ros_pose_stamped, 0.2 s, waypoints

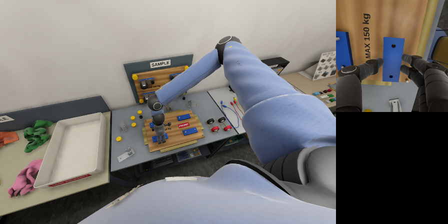R 507 -41 71, 0 2 -100, -100 -7 0, 41, tips 0 -31 176, 15 32 178, -15 31 178. Camera 130 -21 866, 60 -13 -79, -22 -98 0
pose: {position: {x: 0.5074, y: -0.0408, z: 0.0714}, orientation: {x: -0.733, y: 0.680, z: 0.007, w: 0.005}}
gripper: {position: 0.0406}
thumb: {thumb_x: 0.0000, thumb_y: -0.0314, thumb_z: 0.1761}
index: {index_x: 0.0152, index_y: 0.0319, index_z: 0.1776}
middle: {middle_x: -0.0152, middle_y: 0.0314, middle_z: 0.1781}

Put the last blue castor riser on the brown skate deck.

pose: {position: {x: 0.5112, y: -0.0290, z: 0.0722}, orientation: {x: -0.733, y: 0.680, z: 0.007, w: 0.005}}
gripper: {position: 0.0260}
thumb: {thumb_x: 0.0000, thumb_y: -0.0176, thumb_z: 0.1721}
index: {index_x: 0.0152, index_y: 0.0220, index_z: 0.1755}
middle: {middle_x: -0.0152, middle_y: 0.0187, middle_z: 0.1751}
